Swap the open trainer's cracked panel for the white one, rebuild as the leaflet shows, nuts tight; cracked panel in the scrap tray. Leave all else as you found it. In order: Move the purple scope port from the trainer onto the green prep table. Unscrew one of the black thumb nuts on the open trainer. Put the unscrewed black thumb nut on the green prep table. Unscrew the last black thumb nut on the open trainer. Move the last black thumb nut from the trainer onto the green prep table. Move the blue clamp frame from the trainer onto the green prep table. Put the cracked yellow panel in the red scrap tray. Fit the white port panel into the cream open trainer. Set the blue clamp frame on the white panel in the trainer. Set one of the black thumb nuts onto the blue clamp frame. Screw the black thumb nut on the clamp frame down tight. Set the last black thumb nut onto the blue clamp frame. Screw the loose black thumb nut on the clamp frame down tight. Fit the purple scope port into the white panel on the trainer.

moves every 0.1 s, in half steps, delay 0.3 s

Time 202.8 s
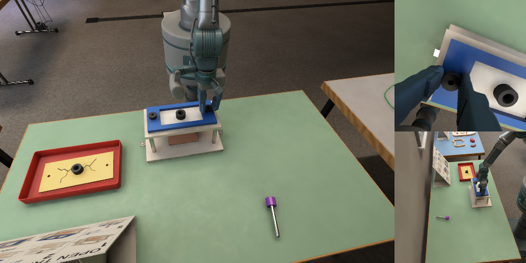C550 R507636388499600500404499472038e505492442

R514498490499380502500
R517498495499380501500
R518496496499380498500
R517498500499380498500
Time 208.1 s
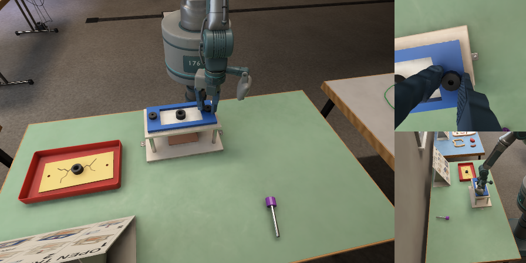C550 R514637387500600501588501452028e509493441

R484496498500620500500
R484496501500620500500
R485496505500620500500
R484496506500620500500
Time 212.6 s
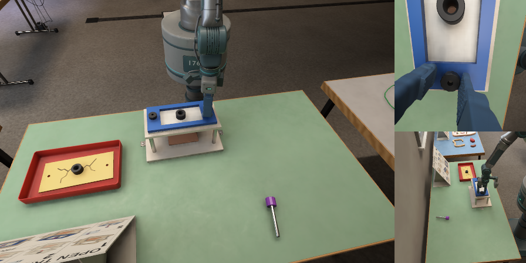C550 R511637393500600500513500599030e508491444

R510498489499628498500
R507498487499628499500
R504498486498626499500
R499496485498626499500
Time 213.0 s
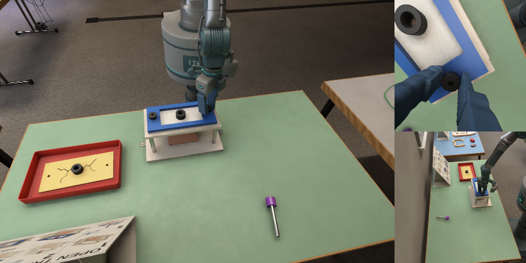C550 R513637392500600501579500562028e509492443

R496496485498628500500
R493496487498628500500
R489496487500628500500
R485496491500628500500
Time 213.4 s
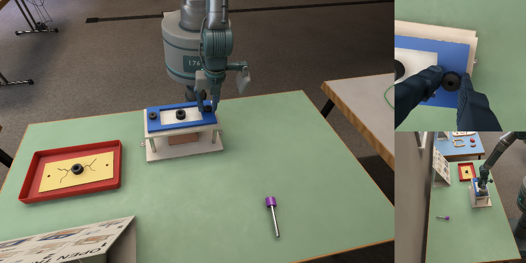C550 R514637389500600501598500478028e509493442

R483496494500628500500
R483498501499630502500
R484498502500628500500
R483498506500630500500
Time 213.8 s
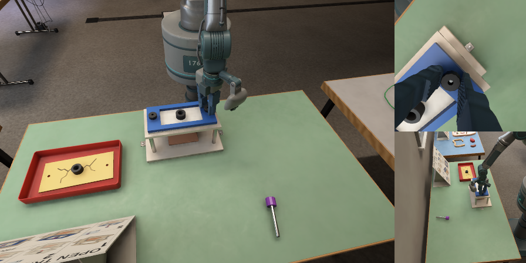C550 R512637386500600501545500411029e508494441

R486498507502604500500
R493498504501556502500
R499498503500520500500
hold
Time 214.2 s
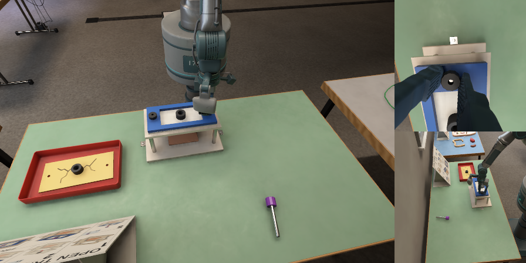C550 R509637386500600500461500408029e506494441

hold
R501498502500502500521
hold
hold
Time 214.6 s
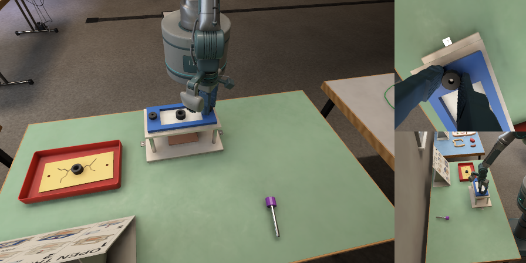C550 R508637386500600500449500414028e506493441

hold
hold
hold
R501494502
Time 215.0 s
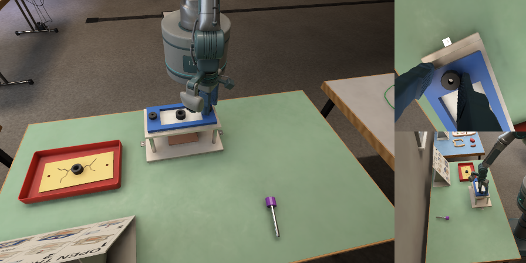C550 R508637386500600500448500415050e506494441

R498476501
R500458493499502498500
R516452469490510495500
R538462439482520490500
R556478417474528486500
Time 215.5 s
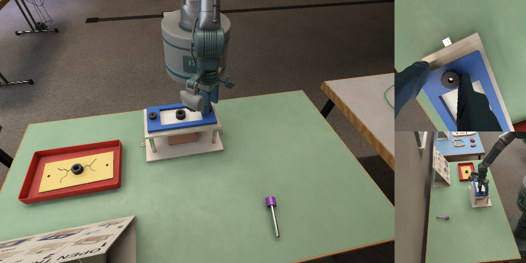C550 R508633386500600500448500415050e506492443

R564490404470534482500
R568496399467536480500
R569494397466536479500
R567494397466536480500
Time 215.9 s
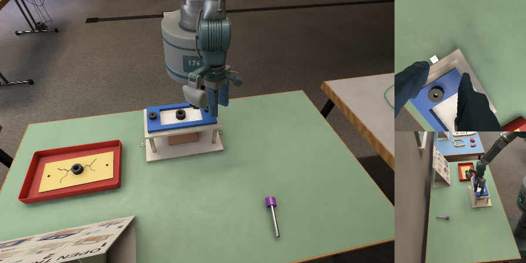C550 R518628370508598483433493426050e508492443

R567494399466536481500
R565498399468536479500
R566500399468536480500
R563512400469536481500
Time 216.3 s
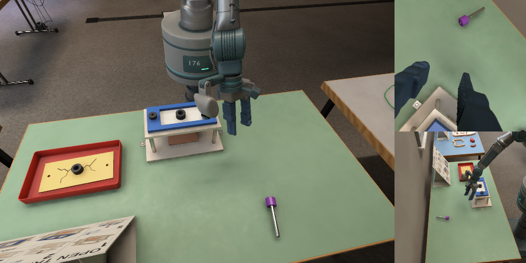C550 R531628350513591460416489447050e514497438

R562526404471538482500
R559546410472538483500
R552562421473536486500
R540576434476534489500
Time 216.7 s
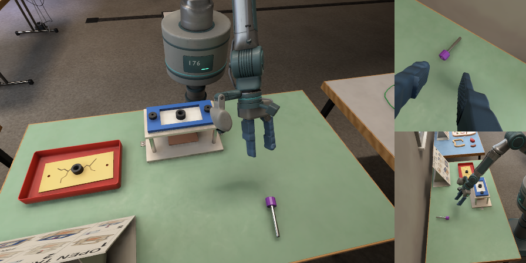C550 R544631330511579440404492472050e522508430

R530580449479530492500
R520570464483524494500
R513550479488516495500
R504524490492508498500
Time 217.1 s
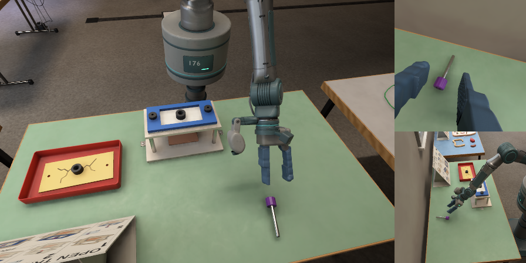C550 R553646316501569427400498497050e533528422

hold
R498498502
hold
hold
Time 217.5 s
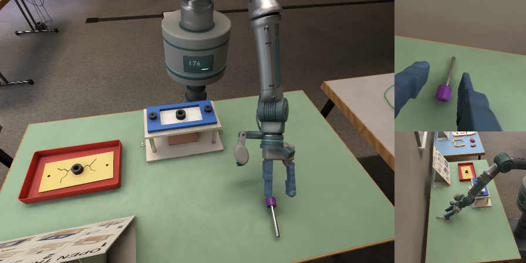C550 R555653312496564424400499504050e536537419

R498516502
R498536504
R500552506
R502552504
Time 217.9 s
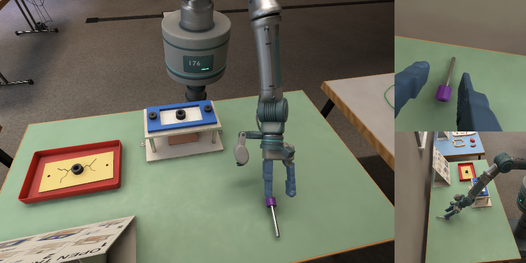C550 R555654312496564423400499504050e537538419

R502544504
R502534504
R502524502
R500522504
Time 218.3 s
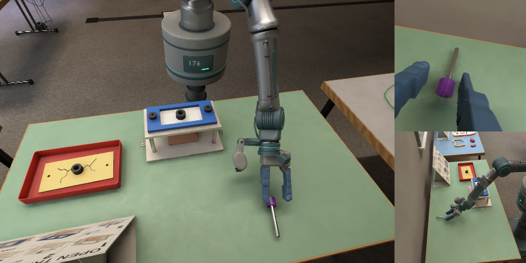C550 R555665313496564424400499504050e538547417

R500512502
hold
hold
hold
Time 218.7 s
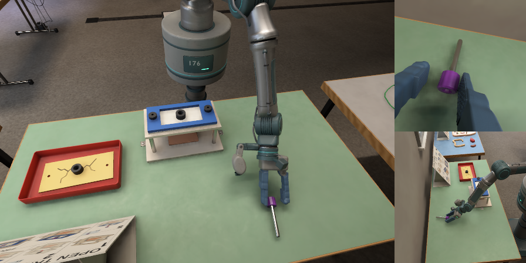C550 R556669313496564423400499504050e538551417

hold
hold
R496496502
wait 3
R498496502500500498460
R498496502500500498460
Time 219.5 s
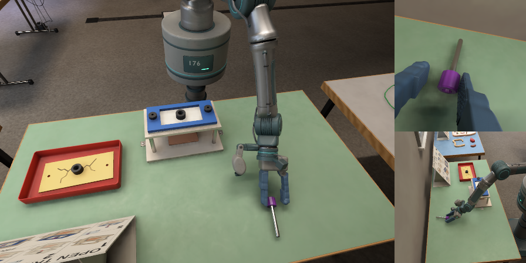C550 R556669313496564423400499504050e538551417

R496496502500500500460
R498498502500500500467
hold
hold
hold
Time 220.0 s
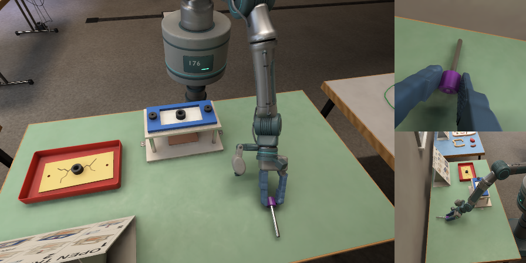C550 R556669313497564424400500504030e538551416

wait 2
R496476504
R494452506500496504500
R488422512501484518500
R478410522503470534500
R470398532503456546500
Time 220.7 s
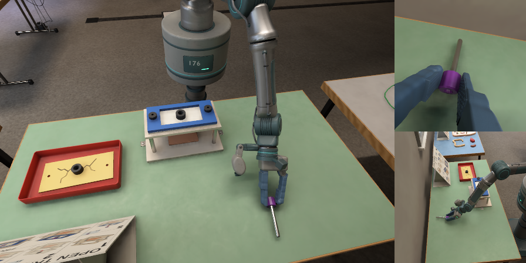C550 R556667313497564423400500504029e538547417

R464396537504450552500
R461396538504446555500
R463396538503446556500
R463396539502444555500
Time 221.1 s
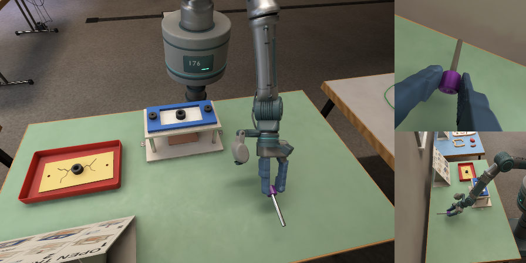C550 R552649318499565424405476481029e533527422

R461396541501444554500
R456402547501442557500
R450408553500440560500
R443422562500438563500
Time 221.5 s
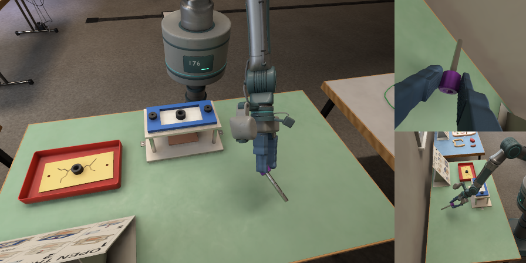C550 R545629325503567425434445448029e526508431

R435436569501438565500
R427456577502440566500
R421470581503442566500
R420486585503446563500
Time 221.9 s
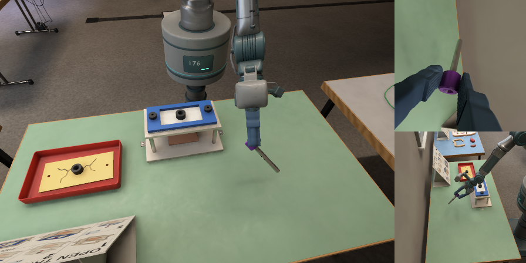C550 R535612336506568427488428431029e517492444

R417494586503448560500
R417500586506450559500
R419500584506450560500
R420500585508450558500
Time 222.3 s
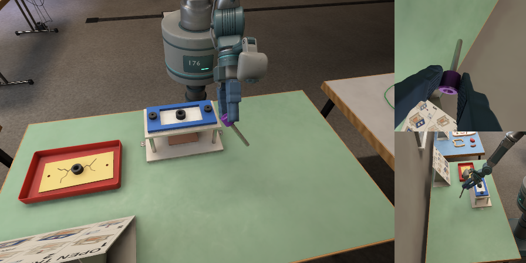C550 R520607352503571430545436437029e510483455

R419500586509450554500
R419500583508454551500
R423500578509458548500
R441500562508466539500
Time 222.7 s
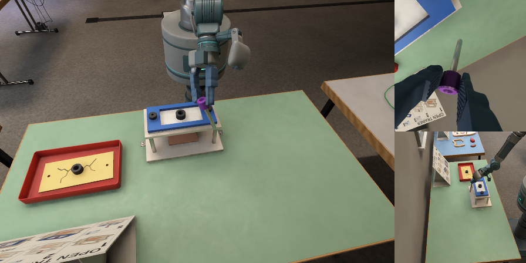C550 R505607369499574433584465459029e503477464

R459498544506476528500
R478498525504488514500
hold
hold
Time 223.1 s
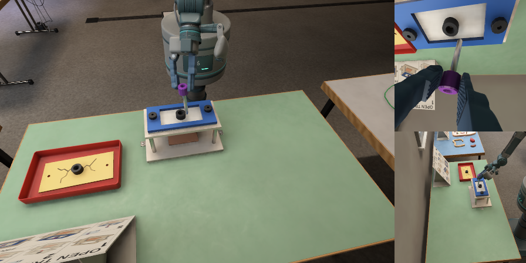C550 R492608383495577436598493484029e499474471

R500498502500500502500
R500498502
hold
hold
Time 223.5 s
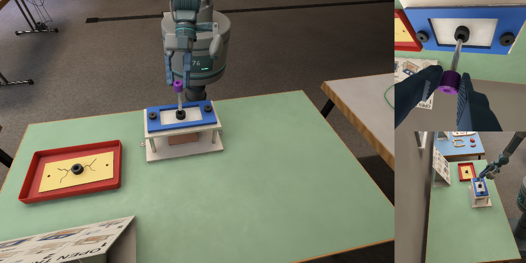C550 R490608385494577437599497487029e499474471

hold
hold
R502498502
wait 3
R500504502
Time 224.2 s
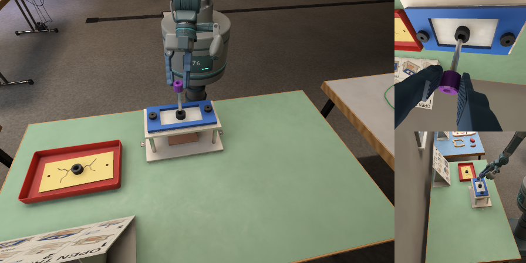C550 R490608385494577437599498487029e499474471

R503512504498500498500
R503516504
R503516504
R500516502
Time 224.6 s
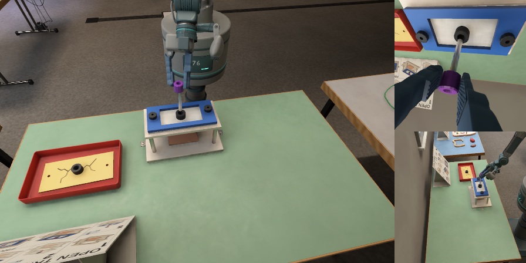C550 R490609385494577437599497487029e499475470

R500516502
hold
hold
hold
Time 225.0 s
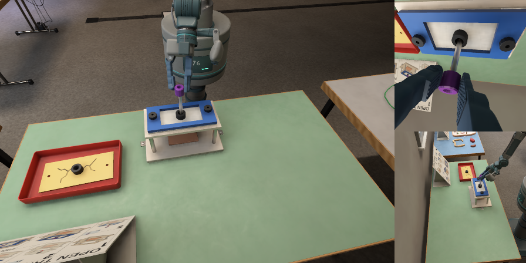C550 R490613385494577436599497487029e498477466

hold
hold
R502516502
R502534502
R502550502
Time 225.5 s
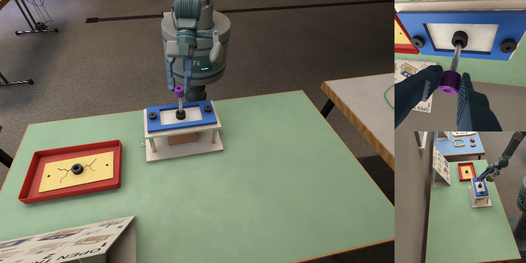C550 R490613385494577436599497487029e498477465

R502552502
R502554502
R502552502
R502542502
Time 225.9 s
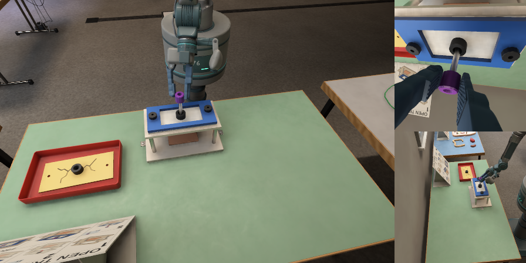C550 R490622385494577436599497487029e498482456

R505530503
R505520503
R505516503
R504510501
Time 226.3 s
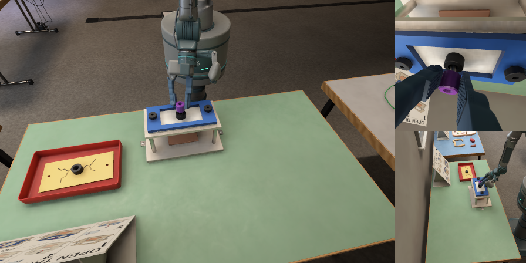C550 R490631385494577436599497487029e497489447

hold
hold
R505498503500500498531
hold
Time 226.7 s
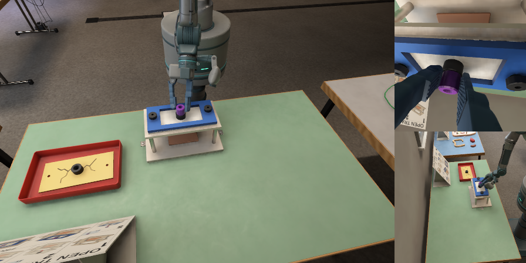C550 R490634385494577436599497487029e497491444

hold
R500498502500500500500
R500496502
R502482502
R506464501
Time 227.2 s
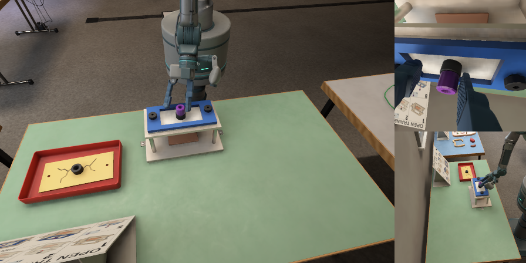C550 R491634385494577436599497487061e497491444

R506442501
R505428503502498502500
R499416504507496503500
R496414503510494502500
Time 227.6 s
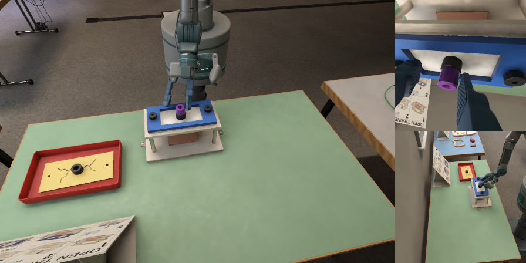C550 R491630385494577436599497487061e498486450

R496428503510494503500
R496448502
R498474502504498502500
hold
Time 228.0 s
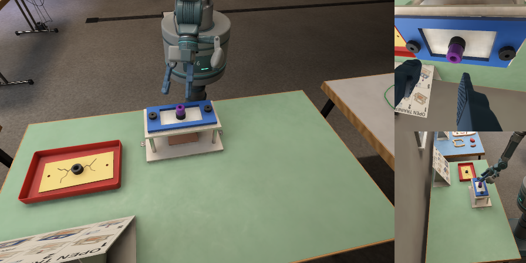C550 R491614385494580440599499489061e499476467

R500498502
hold
R500496502
hold
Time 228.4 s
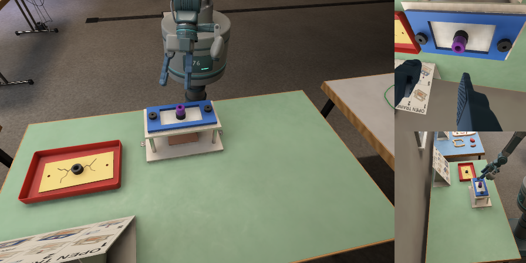C550 R491609385494581442600500491061e499474471

hold
hold
hold
hold
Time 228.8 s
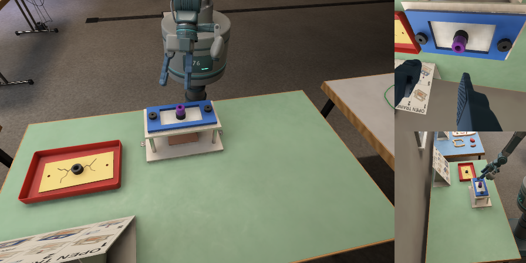C550 R491609385494581442600500491061e499474471

hold
hold
hold
hold
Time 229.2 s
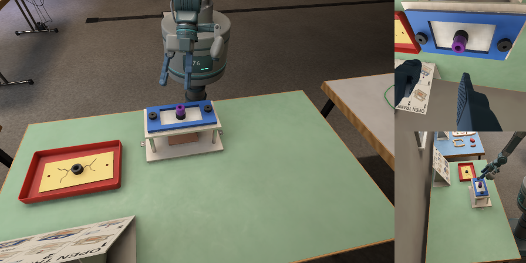C550 R491609385494581442600500491061e499474471

done
